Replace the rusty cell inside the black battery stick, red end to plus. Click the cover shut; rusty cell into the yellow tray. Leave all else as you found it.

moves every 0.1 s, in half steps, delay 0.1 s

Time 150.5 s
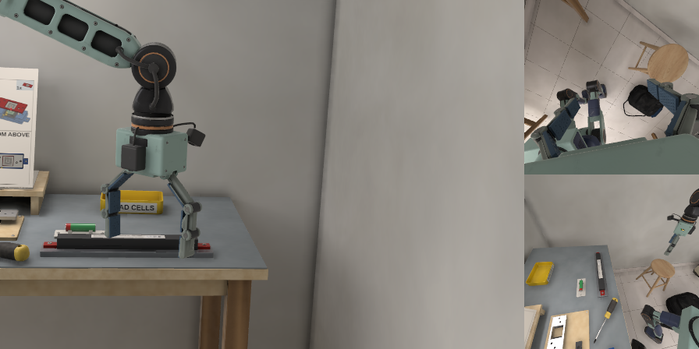C512 R463601576501600500583499444138e379504568

hold
B504499500
B514497500
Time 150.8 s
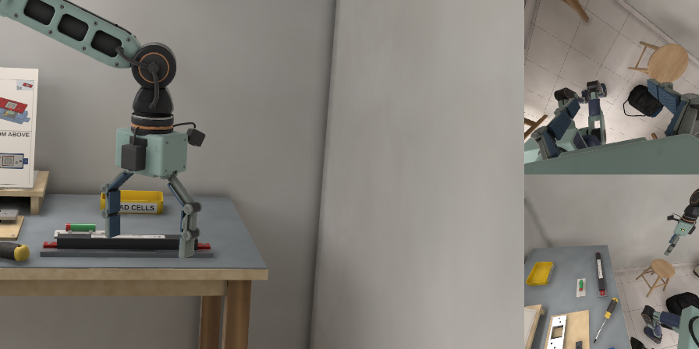C512 R463600576501600500583499444138e379504568

B528493500
B541490500
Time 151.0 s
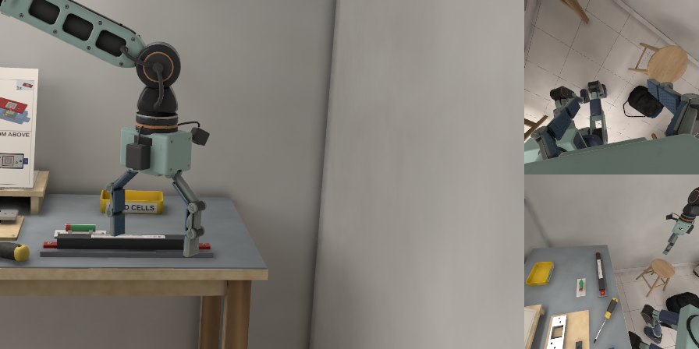C512 R465600578501600500583499444138e381504570

B551488500
B556487500
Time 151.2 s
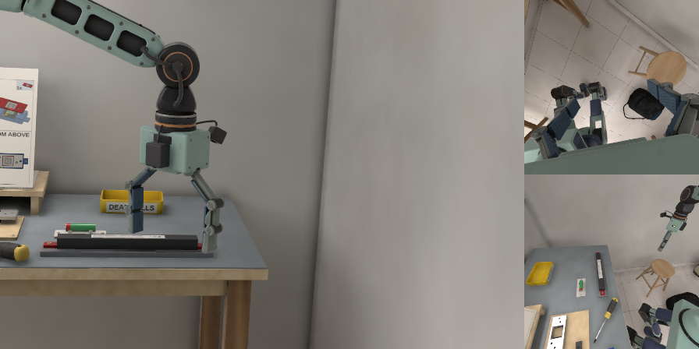C512 R473600585501600500583499444138e387504576

B557487500
B554487500
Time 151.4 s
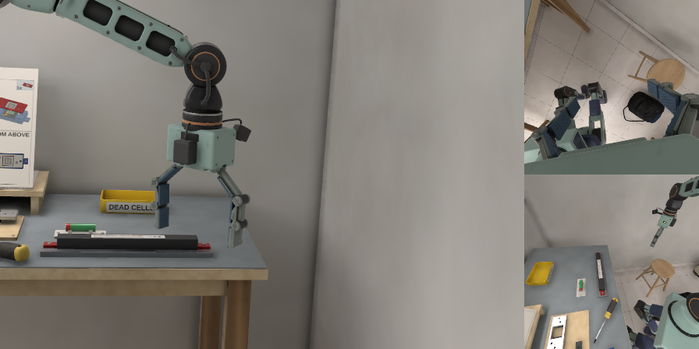C512 R483601594501600500583499444138e397504584

B548489501
B539491501
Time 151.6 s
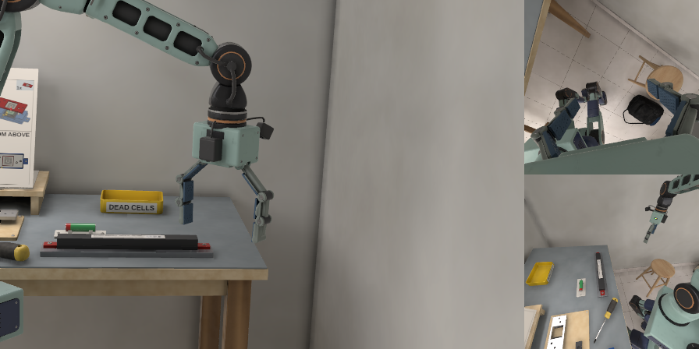C512 R492601603500600500583499444138e406504593

B528494500
B514497500
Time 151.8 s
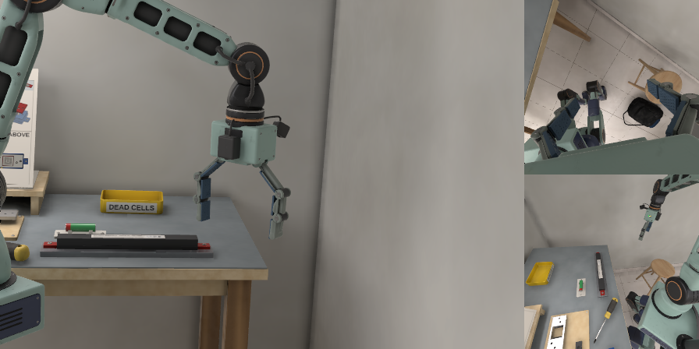C512 R497601608500600500583500444138e413504600

hold
hold
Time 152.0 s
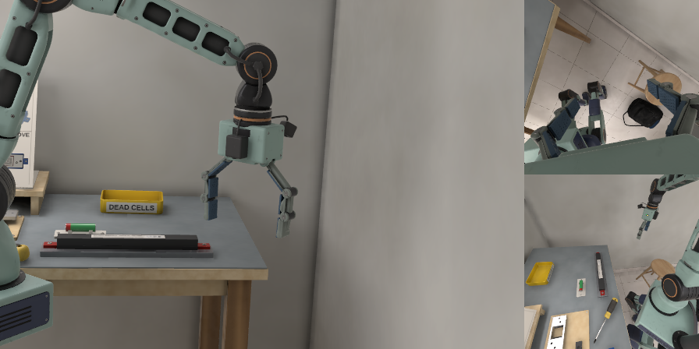C512 R500601610500600500583500444138e416504603

hold
hold
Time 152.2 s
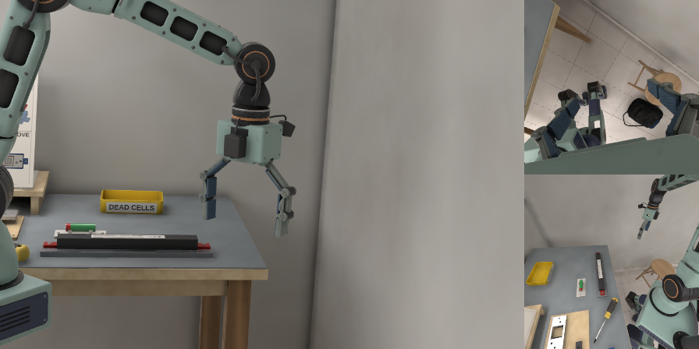C512 R499600610500600500583499444138e416504602

hold
R492502511500504500460
R479502527500508500460
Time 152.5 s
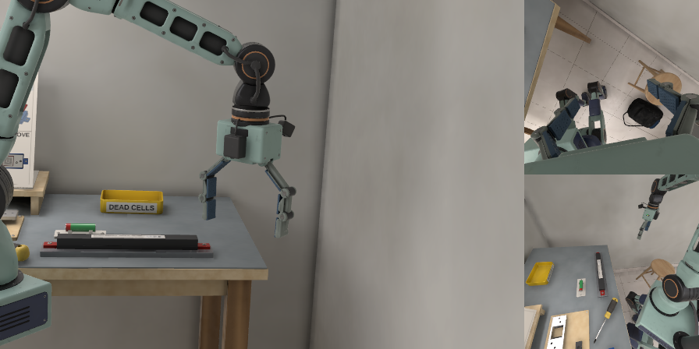C512 R499601610500600500583499444138e415504602

R461504548500516500460
R445506567500524500460
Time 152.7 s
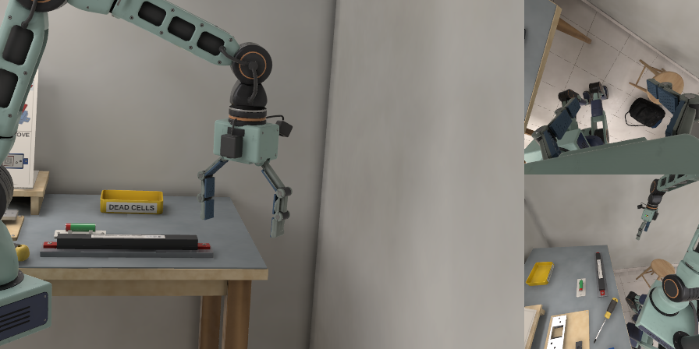C512 R497601613500600500581499442133e414503603

R437506578500526500460
R434506584500528500460
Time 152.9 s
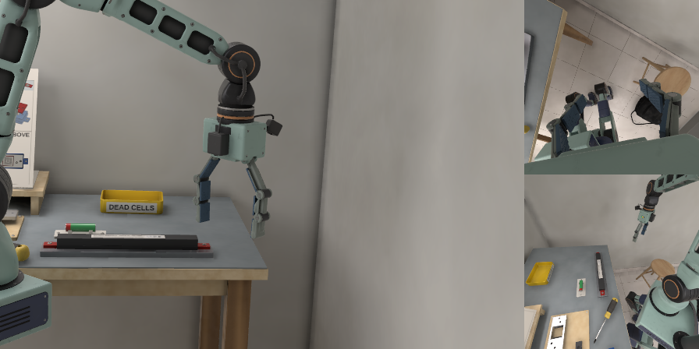C512 R491602620501600500576499435108e409502603

R432508585501528501460
R431508586501528501473
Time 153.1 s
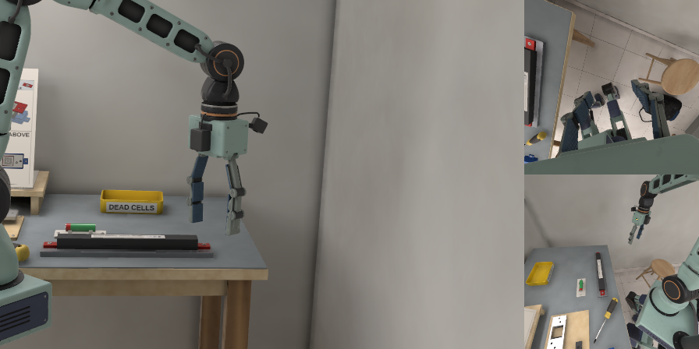C512 R484602629501600499568499427079e405501604

R429508585500530503500
R431508584501530501500
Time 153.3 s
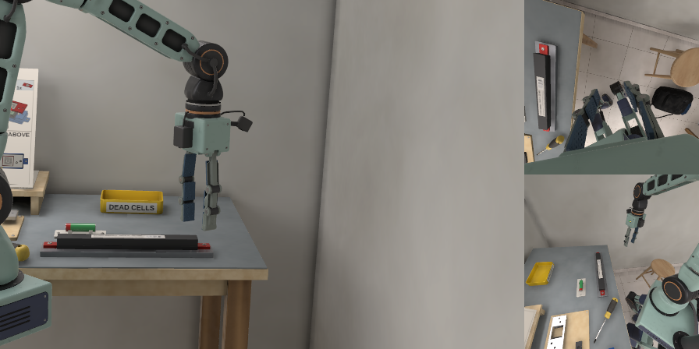C512 R476603639501600500560499420052e401501604

R432508585501530501500
R431508586501530501500
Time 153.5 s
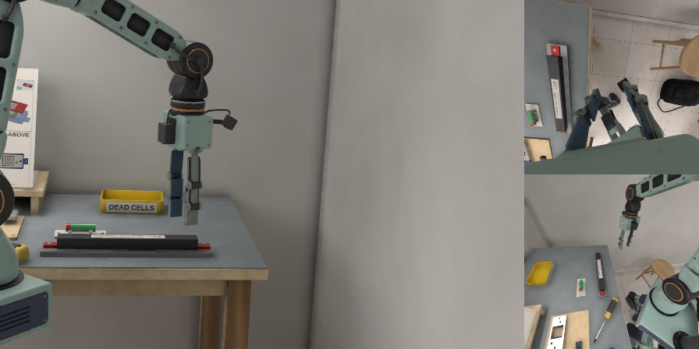C512 R468604648501600499550499413052e399501605

R432508585501528501500
R432508585501528501500
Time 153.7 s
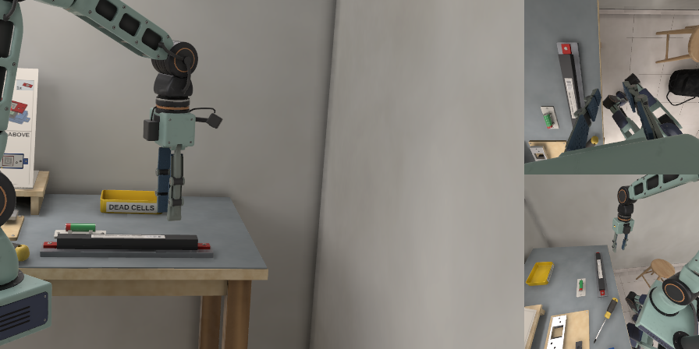C512 R461605658501600499540499408052e398501606

R437512581501526501500
R442520572501522501500
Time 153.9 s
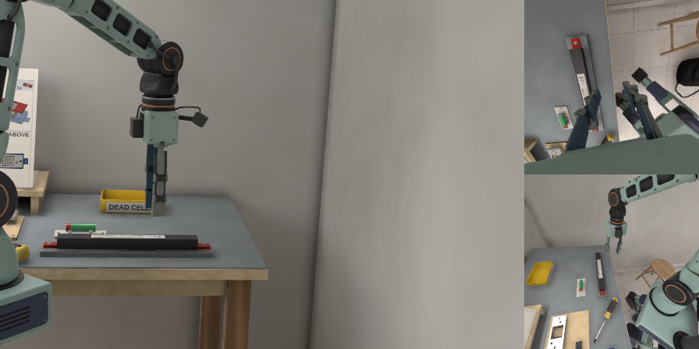C512 R453606667501600499530499405052e399501608

R453528558501514501500
R465534544501506501500
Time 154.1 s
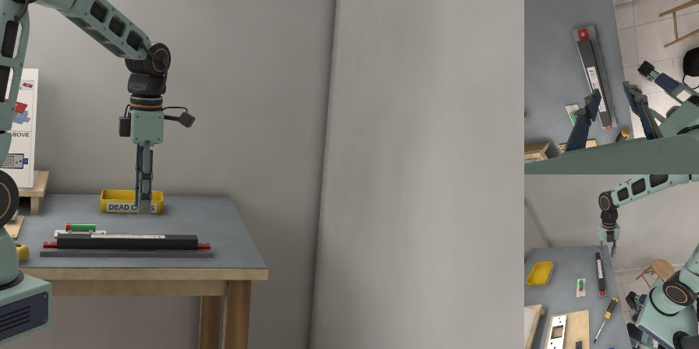C512 R446608675500600499521499402052e400501611

R477528528
R487518516
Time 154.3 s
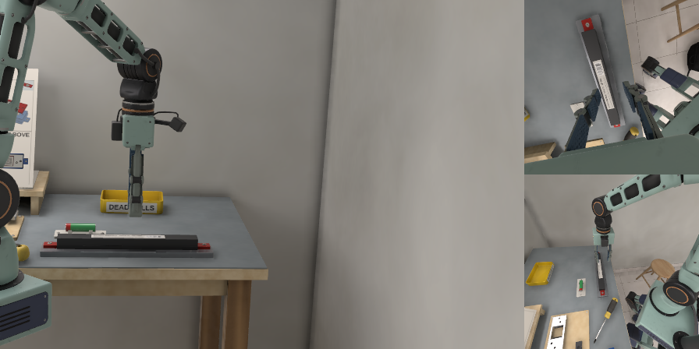C512 R442612680500600499519499402052e402502614

R494508506
hold
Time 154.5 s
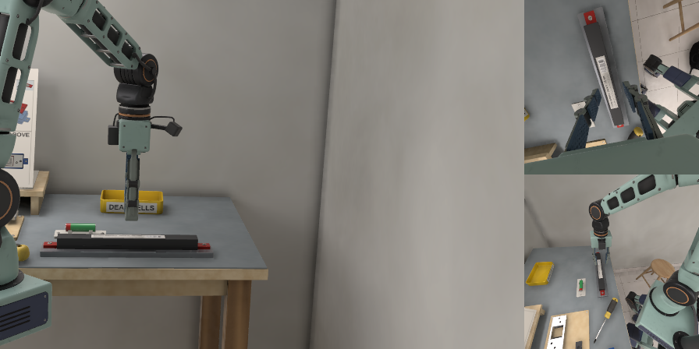C512 R441614682500600499519499402052e403502615

R500500500
hold
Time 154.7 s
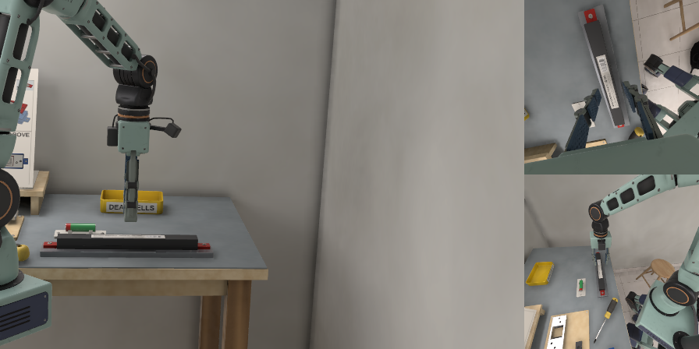C512 R440614683500600500519500402052e403502615

R500502500
R501506501
R500514503500502500500
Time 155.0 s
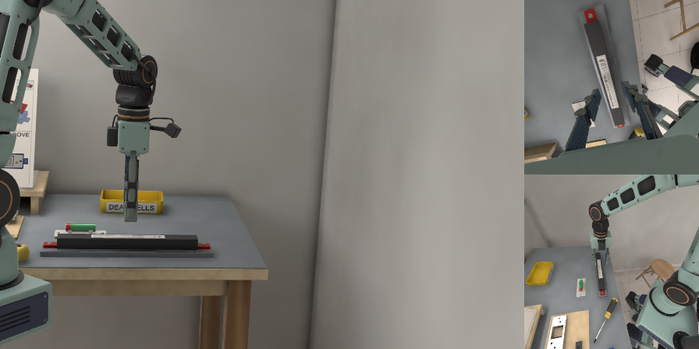C512 R440614683500600500519500402052e403502615

R497526506
R496536507500502500500
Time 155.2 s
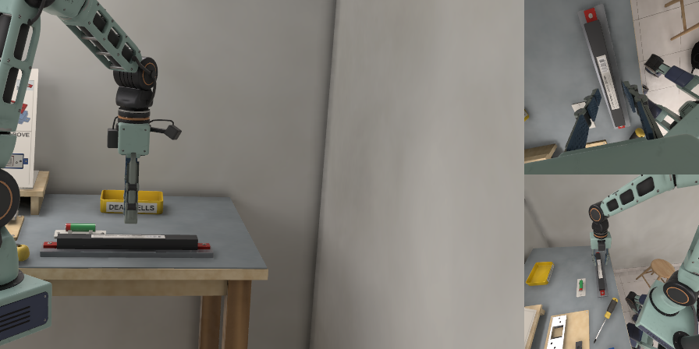C512 R440616683500600500518500402052e404503616

R497538508
R499536507501502499500
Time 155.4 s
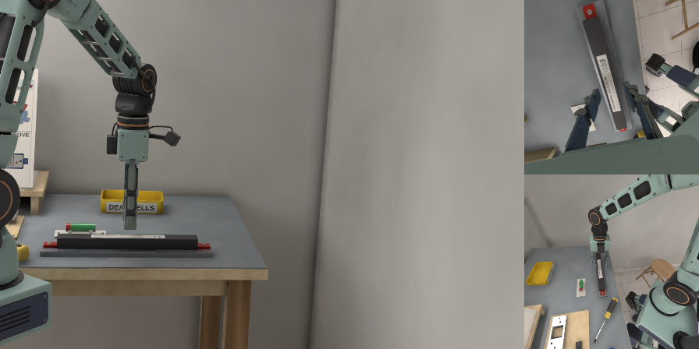C512 R440620684500600500517500402052e405503618

R497532503
R499524501
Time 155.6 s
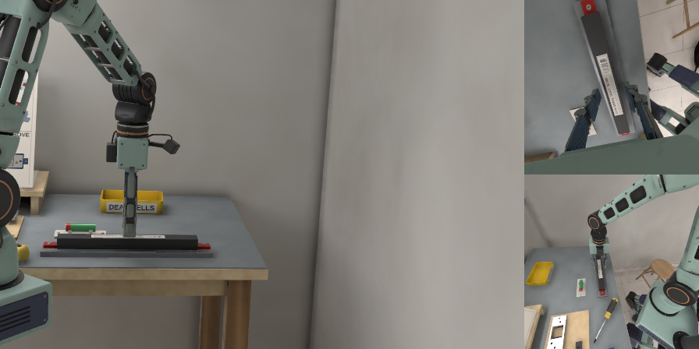C512 R440623684500600500517500401052e407504620

R500514500
R500508500
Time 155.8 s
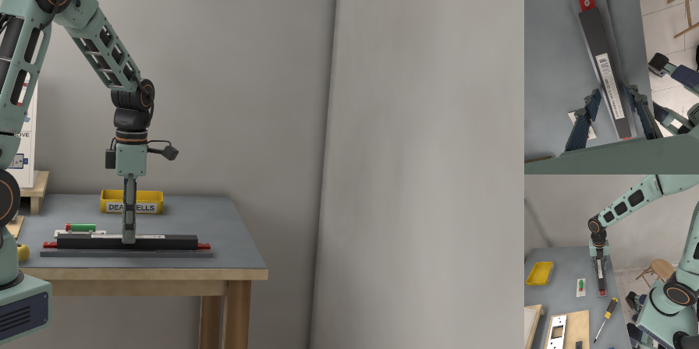C512 R440627685500600500517500401052e408505621

hold
hold
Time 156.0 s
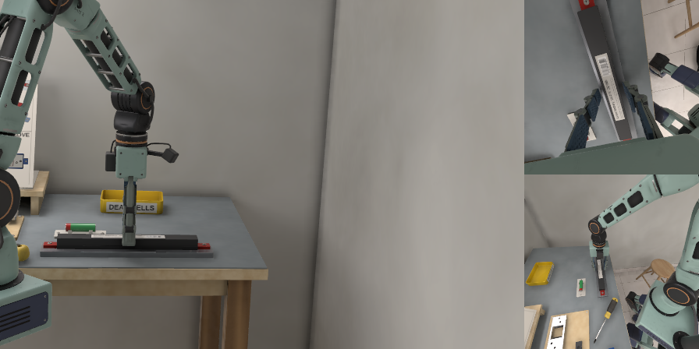C512 R440628685500600500517500401052e408505622

R500500500500500500460
R500500500500500500460
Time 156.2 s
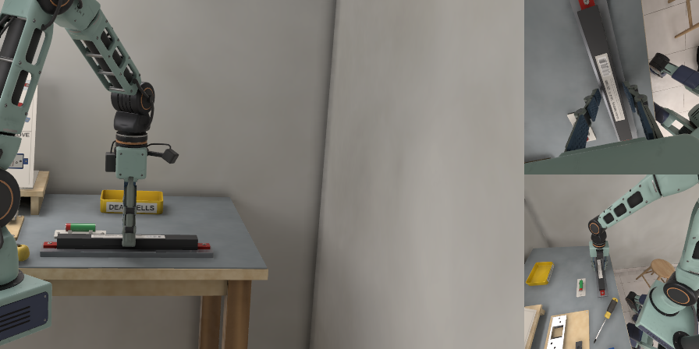C512 R440628685500600500517500401052e408505622

R500502500500500500460
R500500500500500500460
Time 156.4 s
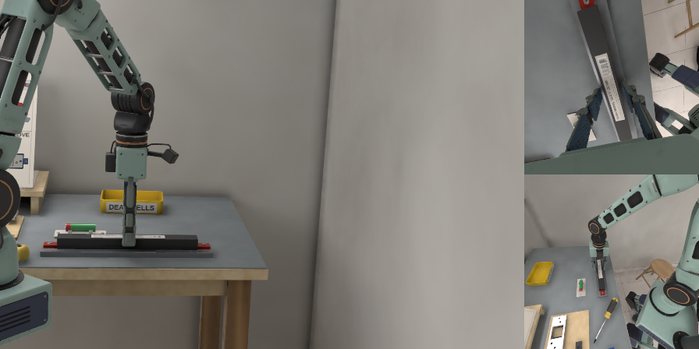C512 R440628685500600500517500401041e409505622

R500500500500500500465
hold
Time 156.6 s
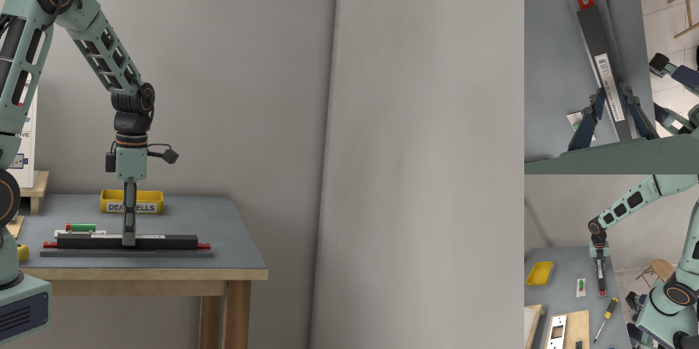C512 R440628685500600500517500401032e409505622

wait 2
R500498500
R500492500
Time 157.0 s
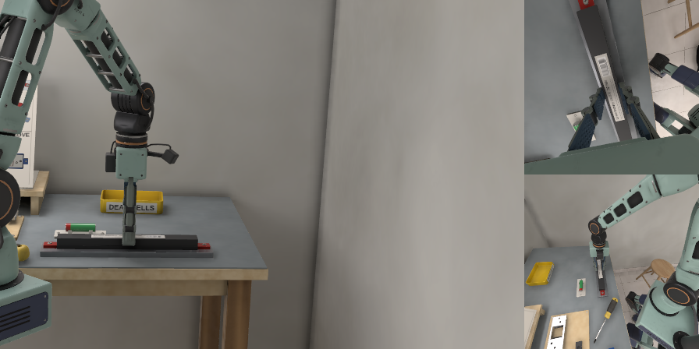C512 R440628685500600500517500401032e409505622

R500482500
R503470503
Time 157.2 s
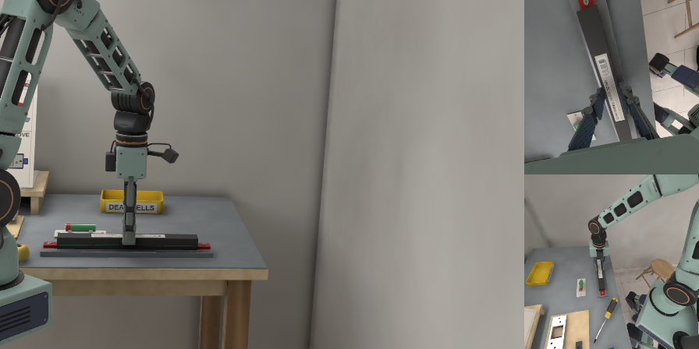C512 R440627685500600500517500401032e408505622

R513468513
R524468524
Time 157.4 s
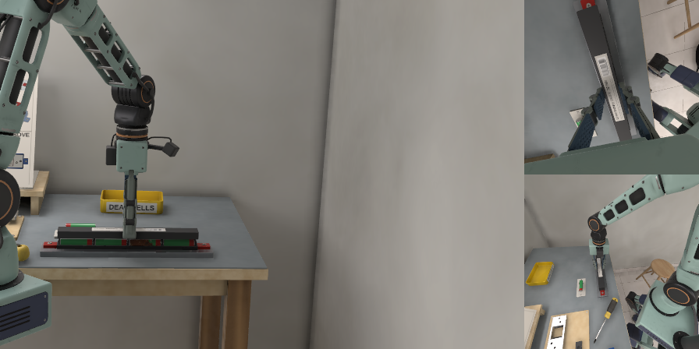C512 R440623685500600501517500401033e407504620

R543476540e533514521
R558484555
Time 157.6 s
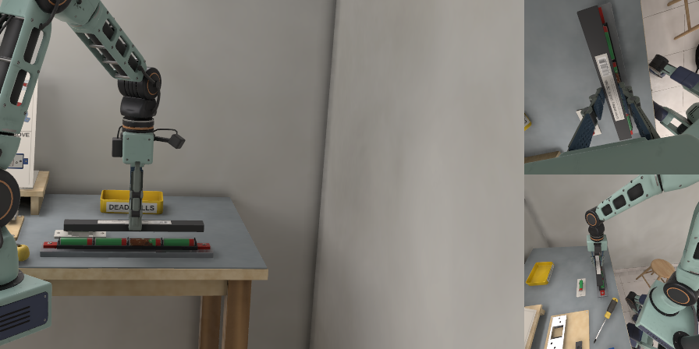C512 R444620689500600500517500401033e408505621

R568496565
R568506568
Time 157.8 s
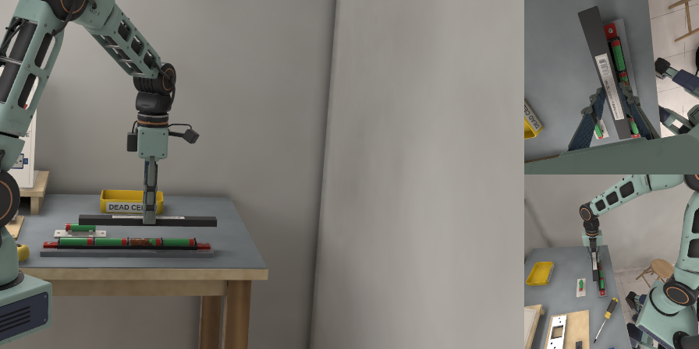C512 R451618695500600500517500401033e413507625

R561520558
R545530542
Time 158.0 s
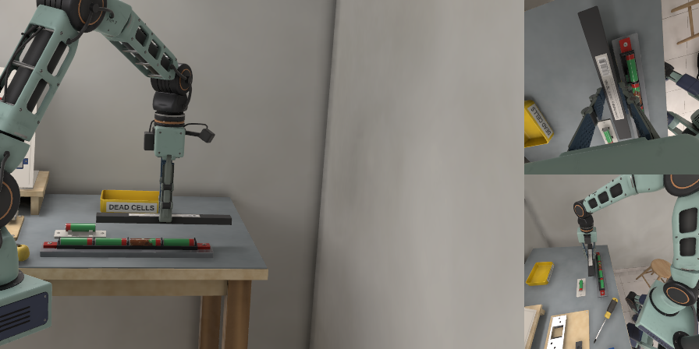C512 R456619701500600500517500401032e420512631

R526542525
R510548513
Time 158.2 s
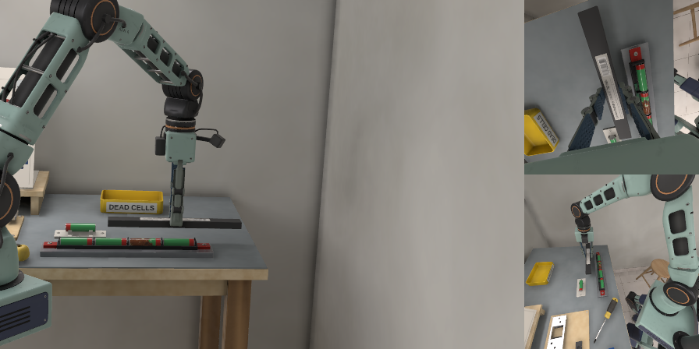C512 R463623707500600500517500401032e424516636

R503544503
R500534500
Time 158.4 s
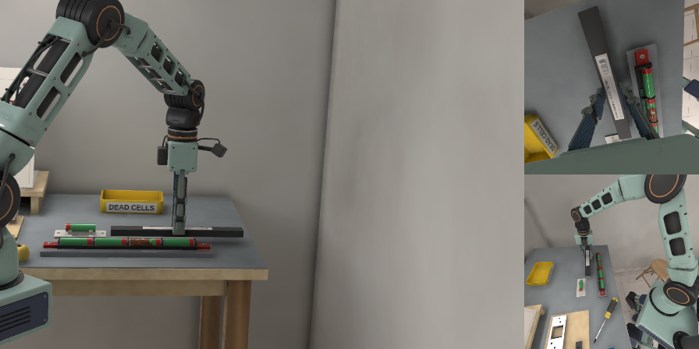C512 R463629708500600500517500401032e426518639

R500518500
R500508500500500500514
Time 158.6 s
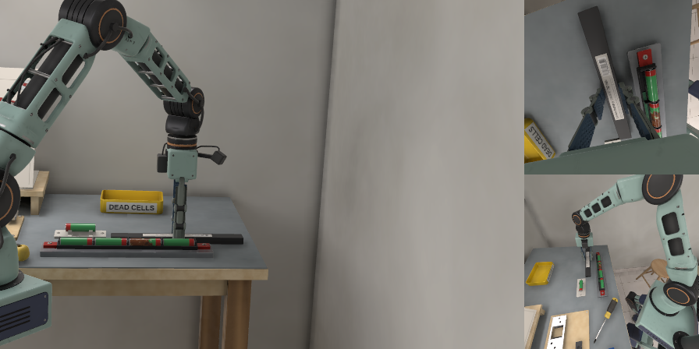C512 R463632708500600500517500401032e427519640

R500508500
hold
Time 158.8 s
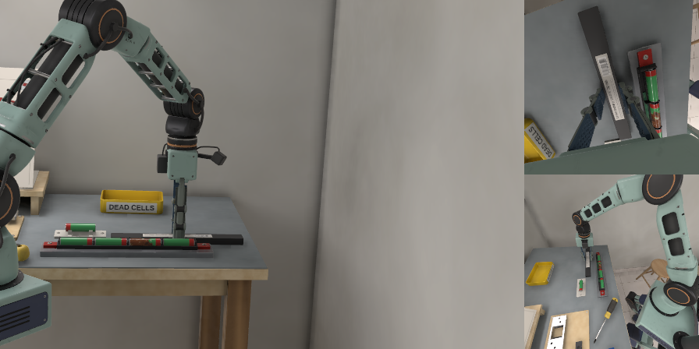C512 R463633708500600500516500401036e427519640

hold
hold
